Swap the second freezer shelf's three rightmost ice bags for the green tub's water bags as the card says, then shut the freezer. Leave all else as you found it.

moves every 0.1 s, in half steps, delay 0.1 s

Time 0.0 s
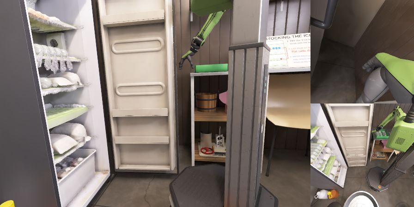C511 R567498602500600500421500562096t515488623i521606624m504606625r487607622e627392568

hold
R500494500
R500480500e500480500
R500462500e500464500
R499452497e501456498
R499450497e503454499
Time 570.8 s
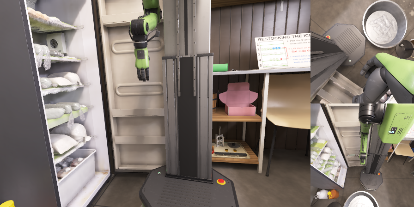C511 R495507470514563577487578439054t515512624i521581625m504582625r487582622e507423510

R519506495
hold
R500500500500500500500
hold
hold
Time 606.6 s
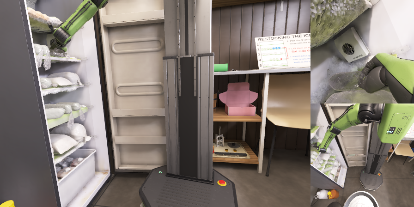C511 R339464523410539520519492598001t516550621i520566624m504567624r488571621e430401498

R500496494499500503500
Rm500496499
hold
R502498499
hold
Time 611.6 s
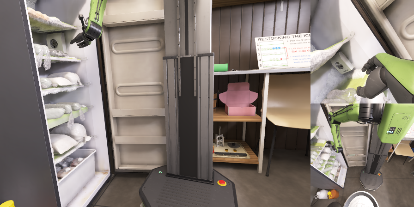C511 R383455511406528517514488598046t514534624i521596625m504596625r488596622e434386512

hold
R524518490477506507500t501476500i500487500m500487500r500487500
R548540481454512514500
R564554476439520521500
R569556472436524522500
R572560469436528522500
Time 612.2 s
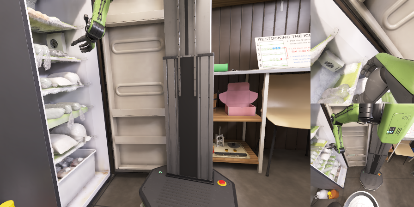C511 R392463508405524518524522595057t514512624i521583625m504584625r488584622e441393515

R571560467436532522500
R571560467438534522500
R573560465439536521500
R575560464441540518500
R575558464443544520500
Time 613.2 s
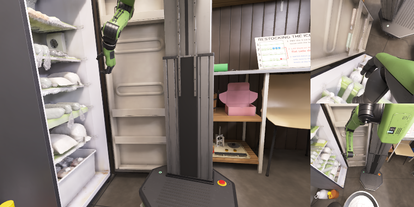C511 R431493492426530561537593499057t514510624i521583625m504583625r488583622e467415517

R580556460458560513500
R580556460462562512500
R580554460463564509500
R581554458465566509500
R582554460469568508500
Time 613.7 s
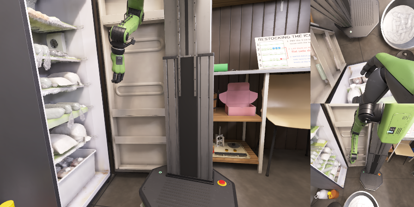C511 R453508482462549578512587452057t514510624i521583625m504583625r488583622e482423513

R581554458473568506500
R582552460475570506500
R582552460478570505500
R580552462482570502500
R582552462484572501500
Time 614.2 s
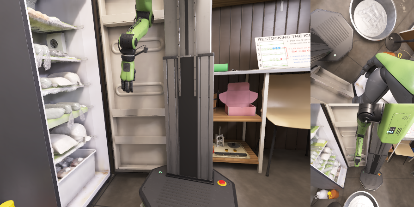C511 R475522472508566575472574438057t514510624i521583625m504583625r488583622e495429507

R580550462485572500500
R575546464489566499500
R564538472493556498500
R540522481496534499500
hold
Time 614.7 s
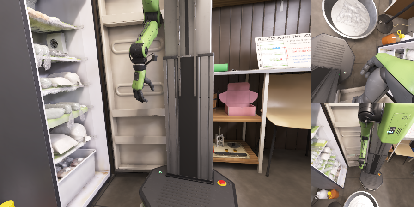C511 R496534463546572552441568457057t514510624i521583625m504583625r488583622e505433500

R502502499
R501500502500500500500
hold
R500500500 B500500494
B500500485
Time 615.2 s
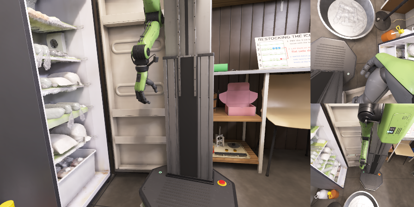C511 R496534463547572551440568458057t514510624i521583625m504583625r488583622e505433501

B500500472
B500500461
B499500451
B499500442
B500500434
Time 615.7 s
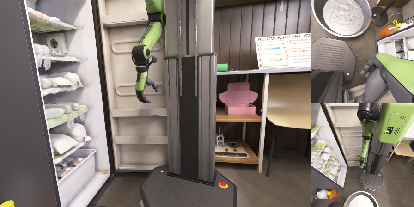C511 R497535468553572545436568466057t514510624i521583625m504583625r488583622e512433505

R501500502 B500500428
B499500423
B499500419
B500500417
B500500416
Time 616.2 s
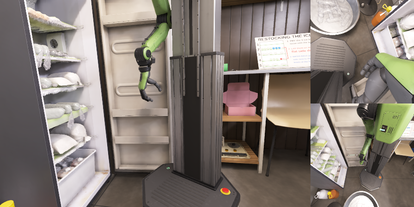C511 R502535479563572529429568484057t514510624i521583625m504583625r488583622e526433511

B499500418
B499500422
B499500427
B500500433
B500500441
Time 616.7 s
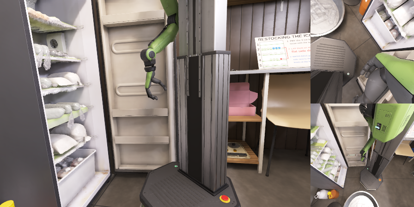C511 R509535489568572510427568505057t514510624i521583625m504583625r488583622e541433512

B500500449
B499500460
B499500470
B500500482
B499500492
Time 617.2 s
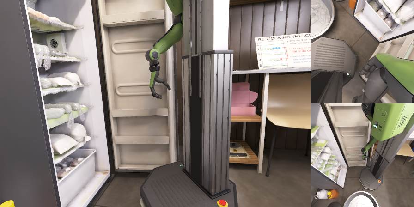C511 R515535493569572500429568516057t514510624i521583625m504583625r488583622e549433512

R498498499 B494500496
B484500494
R502500501 B472500489
B461500484
B451501478
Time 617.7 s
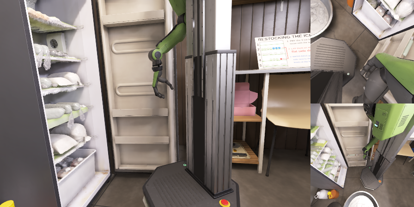C511 R525535497569572498430569518057t514510624i521583625m504583625r488583622e560433515

B443501474
B437502473
B433502472
B431502471
B430502472
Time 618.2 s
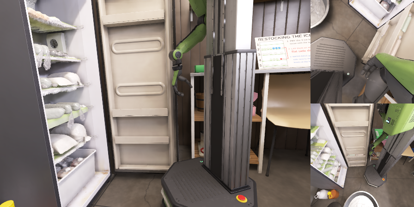C511 R560535509569572491431568525057t514510624i521583625m504583625r488583622e596433523

B432502471
B435502473
B441501475
B448501479
B457501482
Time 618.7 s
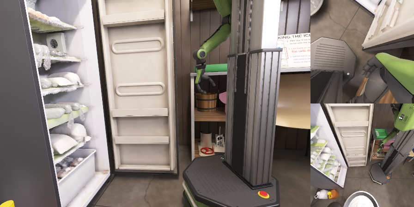C511 R593535517567572485434568531057t514510624i521583625m504583625r488583622e633433527

B467501486
B478500491
B490500497
hold
hold
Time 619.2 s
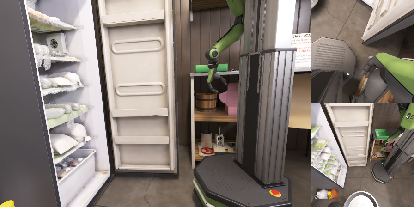C511 R607535519567572482435568533057t514510624i521583625m504583625r488583622e644433528

hold
hold
hold
R494488521503502519500
R486476542504504535500
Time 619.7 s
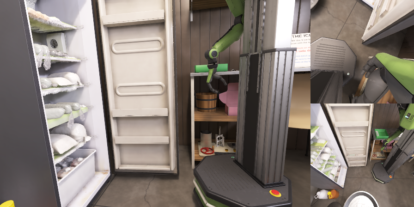C511 R606534519566573482434568534057t514510624i521583625m504583625r488583622e646432529

R484464558502502547500
R483458564499500553500
R482452566496494554500
R480448566493488554500
R480446566489482551500
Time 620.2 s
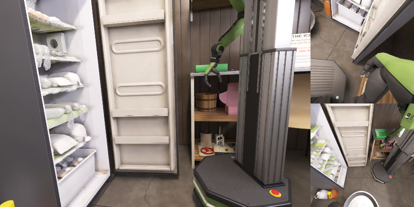C511 R599524536525595481410530531057t514510624i521583625m504583625r488583622e658416547

R484444566483478548500
R487442565480474543500
R489442563477470541500
R491438563473468536500
R494434568472466532500
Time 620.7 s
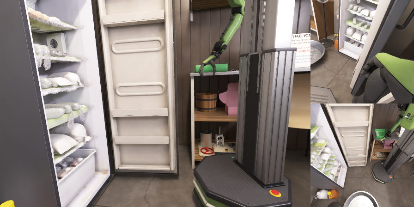C511 R595510550497594467400500508057t514510624i521583625m504583625r488583622e653400572

R497432575471468527500
R500432581470472521500
R505436588473478514500
R508440593479482506500
R511450597484490499500
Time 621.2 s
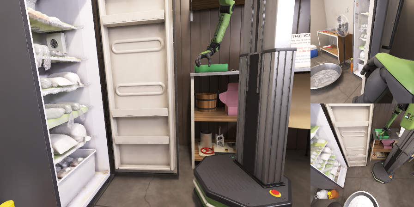C511 R595491572493581442403480484057t514510624i521583625m504583625r488583622e638391588

R512458602491496494500
R514470604499502492500
R514476604506506489500
R514482604510510488500
R514484604514514488500
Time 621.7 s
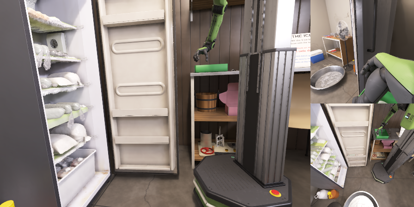C511 R598482599498581441402488486057t514510624i521583625m504583625r488583622e629390593

R514488604518518489500
R514488602522520488500
R514490594522520490500
R512490579520518491500
R506494548513512494500
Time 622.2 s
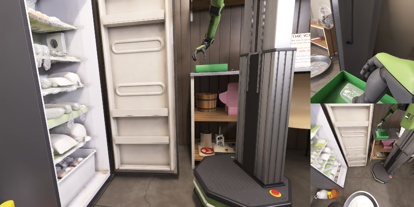C511 R601479622497589455400497500057t514510624i521583625m504583625r488583622e624392594

R503498519
hold
hold
hold
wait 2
R498502498
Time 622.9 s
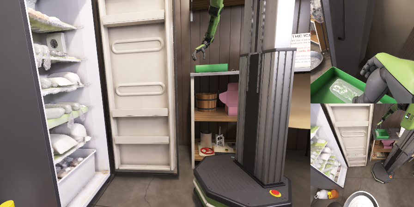C511 R602479627498591458400499503057t514510624i521583625m504583625r488583622e624392594

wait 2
R500498500
hold
R506512499503504505500
R515534497510512514500
R521552494515518521500
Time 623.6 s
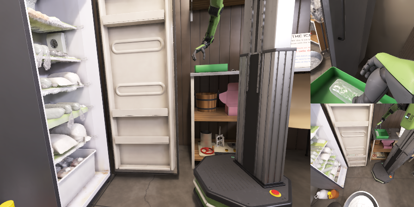C511 R602481627495591460400497505057t514510624i521583625m504583625r488583622e625396592

R524556492518520524500
R518554491521520520500
R510548492522518516500
R501536494517514509500
R499526496510508502500
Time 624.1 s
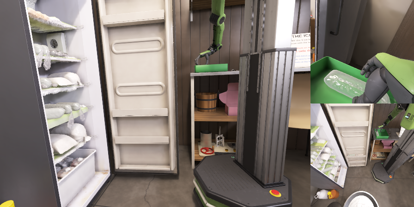C511 R606494625473594478405477519057t514510624i521583625m504583625r488583622e620416581

R500518500505502497500
R502514500505500497500
R502514500505502497500
R500514500503502496500
R498514498503502496500
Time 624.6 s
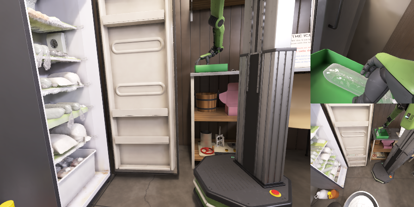C511 R606499625474595483405478521057t514510624i521583625m504583625r488583622e620417580

R500514498
R500514498503502496500r499500500
R500516500503502496500m500499501
R500514500503500496500i501500500
hold
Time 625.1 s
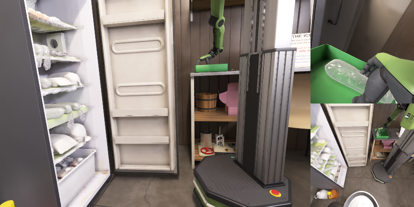C511 R606502625476596486405479522058t515511624i521583625m504583625r487584621e620417579

hold
hold
R500504500498500498500t500505500i500495500m500495500r500495500
R500506500497500495500
R500506502495500493500t500505500i500495500m500495500r500495500
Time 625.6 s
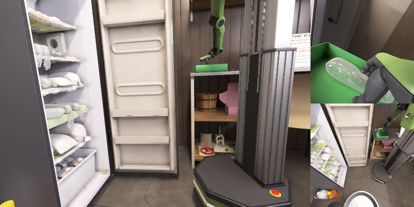C511 R605503625477596486404480521052t515514624i521581625m504580625r488582621e621417579

R502506500495500493500t500504500i500495500m500495500r500495500
R502506500497500493500t500504500i500495500m500495500r500495500
R502506500497500493500i500495500m500495500r500495500
R500506500497502493500t500503500i500495500m500495500r500495500
R502508498497502493500t500503500i500495500m500495500r500495500
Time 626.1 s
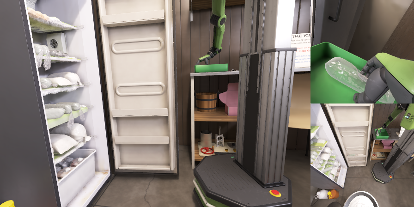C511 R605503626481597484403485521042t515519624i521576625m504575625r488577621e624414581

R502508498497502493500t500503500i500495500m500495500
R504508499497500493500t500503500m499495500r500496500
R504506499497500493500t500503500i500495500m499495500r500496500
Rt500503500m500495500r500496500
Rt500504500i500495500m500495500r500496500
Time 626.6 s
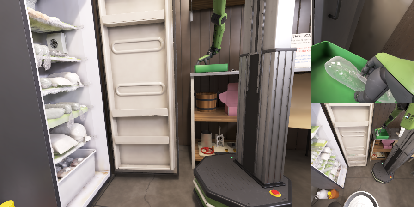C511 R605503626484597482403488521033t515523624i521571625m504570625r488573621e626411582

Ri500495500m500495500r499496500
Rt500504500i500495500m500495500r499496500
Rt500504500i500495500m500494500
Rt500504500i500494500m500494500r500496501
Rt500505500i500494500m500499500
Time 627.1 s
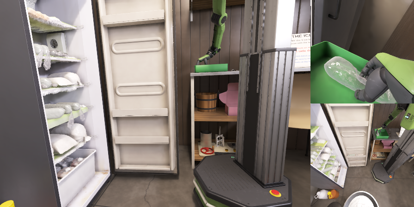C511 R605503626484597483403488521026t515526625i521568626m504566626r487570621e626411582

Rt500505500i500493500r500496500
Rt500506499i500498499r500494500
Rt500507499r500499500
hold
hold
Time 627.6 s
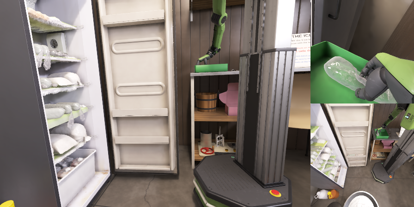C511 R605503626485597483403488521023t515530625i521568626m505567626r488569622e626411582

Rt500506500i500499500
Rr500499500
Rt501506500
Rt501504499r500499500
Rt501511496i500493498m499495498
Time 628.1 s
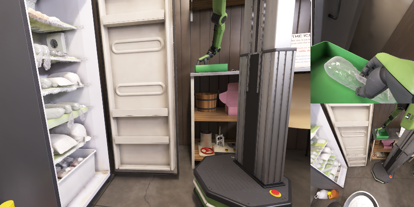C511 R605503626485597483403488521022t515532626i521569626m505568626r488570622e626411582

Rt502519493i500489497m500492497r500497499
Rt503524491i499486496m500490497r500496499
hold
Rm500494498r500498500
Rt502513494i500492498
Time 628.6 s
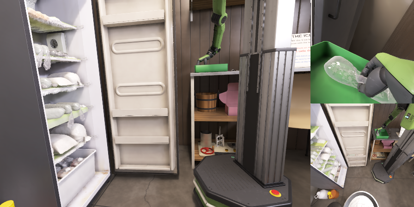C511 R605503626485597483403488521004t515543622i520562624m504564625r488569621e626411582

hold
Rt502512495
hold
hold
Rm500495498
Rt502513495
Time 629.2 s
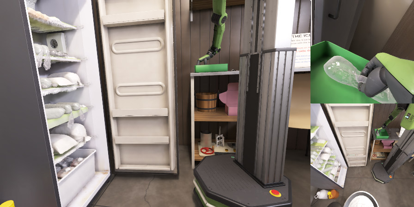C511 R605503626485597483403488521003t515544622i521561624m504563625r488569621e626411582

hold
Rr499499500
Ri500493499
hold
Rr499499500
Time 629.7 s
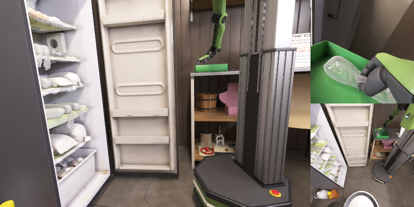C511 R605503626485597482403489521002t515545622i520560623m504563625r489567621e626411582

Rt502513494i500493498m500494497
hold
Rm500493497
hold
Rr499499500
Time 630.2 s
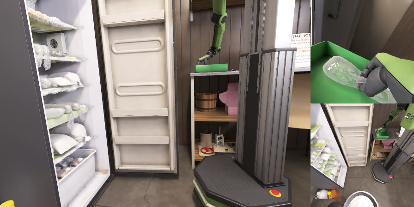C511 R605503626485597482403489521003t515543622i519558623m504563624r489566620e626411582

Rr499500500
hold
Rr499500501
Rr499501501
hold
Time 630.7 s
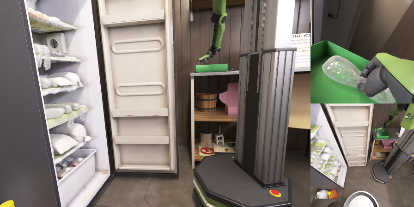C511 R605503626485597483403489521002t516543622i520559624m504562625r488566620e626411582

Rr500500501
Rr500500501
hold
Rr500500501
hold
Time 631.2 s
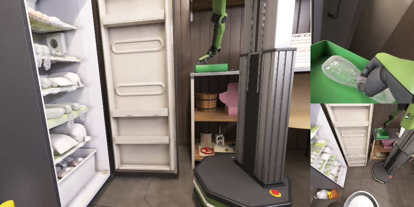C511 R605503626485597483403489521002t516544622i520559624m504562625r488567620e626411582

R501500494498498500500
R501494494496494499500
R501488494496492499500r500500501
R501486494496490501500
R503476494496488501500r500500501
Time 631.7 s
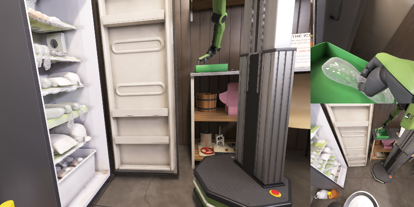C511 R606501626485597481402488515002t516544622i520559624m504562625r488565621e626410583

R505466495496482501500r500499500
R507452495498478502500
R509442495497474504500
R513434496497472508500
R517432497496472511500
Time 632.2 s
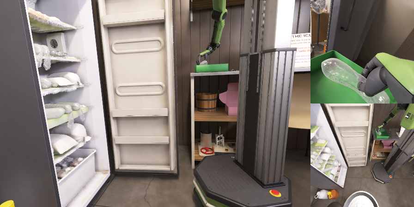C511 R608490625487596476401485497001t516544622i520559624m504562625r488565621e628402587

R520436500497482518500
R523442498496494522500
R526448492496500522500
R524448488499498518500
R524442488498488514500r500499500
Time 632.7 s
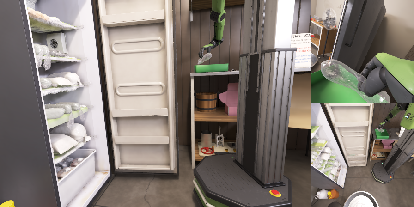C511 R613475625473592473405469489001t516544622i520559624m504562625r488565621e624406586

R524438490499480508500
R517456495497484504500
R507480497498492502500r500499500
hold
hold
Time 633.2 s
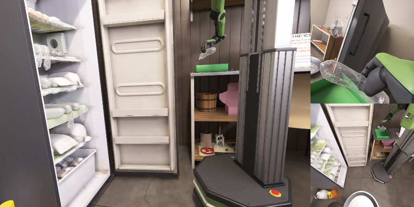C511 R617466623473591469408466480000t516545622i520559624m504561624r488564621e625403588

Rr500499500
hold
Rr500498500
hold
hold
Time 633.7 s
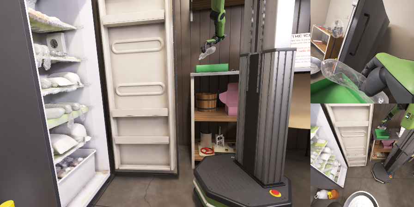C511 R617466623473591469408466480000t516545622i520559624m504561624r488564621e625403588

Rr500498499
hold
hold
Rr500499500
hold
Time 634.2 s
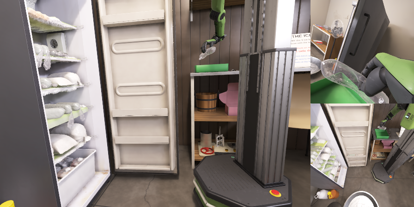C511 R617466623473591469408466480000t516545622i520560624m504561624r488563621e625403588

hold
R500498500500500500500r500498500
hold
hold
Rr500497499
